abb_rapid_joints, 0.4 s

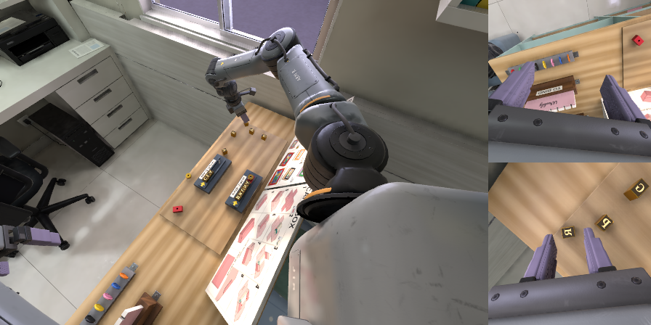R joints 84 77 -122 63 -71 1 48, 268 -730 79, -31 -18 -93, -51 86 0, 40. L joints 63 -23 -9 51 3 -115 154, 640 -35 330, 0 -6 -100, -74 -67 4, 94. Torso joints 660. Base. Head -81 60. Camera 170 -66 796, 7 -49 -87, -99 -15 0
T_ROB_R: MoveAbsJ [84.4,76.8,-122.4,63.0,-71.2,1.3,48.4], vmax, fine, tool0;
T_ROB_R: g_MoveTo 40.2;
T_ROB_L: MoveAbsJ [62.6,-22.8,-9.2,51.3,2.8,-114.9,154.4], vmax, fine, tool0;
T_ROB_L: g_MoveTo 94.0;
Set_torso [659.9];
Set_base [0.0,0.0,0.0];
Set_head [-81.5,60.2];

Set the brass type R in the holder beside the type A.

T_ROB_R: MoveAbsJ [82.4,75.7,-122.7,61.4,-69.3,2.3,48.7], vmax, fine, tool0;
